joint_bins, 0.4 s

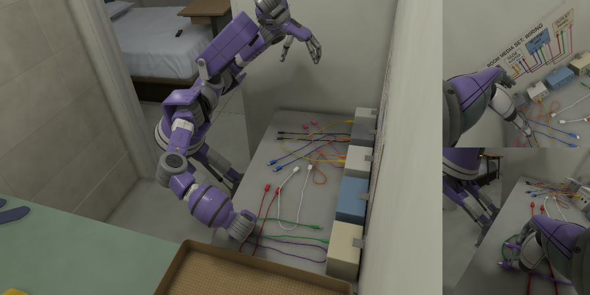R joints 128 80 -121 71 135 -89 -94, 348 -462 2, -34 3 -94, 13 99 -1, 5, tips 19 32 106, 18 61 108, 6 43 74, -10 40 66. L joints 158 2 -62 66 77 -115 61, 481 -53 482, 0 0 -100, -100 0 0, 96, tips 15 12 123, 21 -106 124, 4 -106 125, -13 -107 122. Torso joints 355. Base. Camera 724 -1151 1015, -38 69 -62, 91 38 -15

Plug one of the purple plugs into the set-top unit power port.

128 129 128 129 127 128 129 0 128 128 128 129 124 127 128 128 128 128 128 128 128 129 128 129 128 128 128 255 128 128 128 128 128 128 128 128 128 128 128 128 128 128 128 128
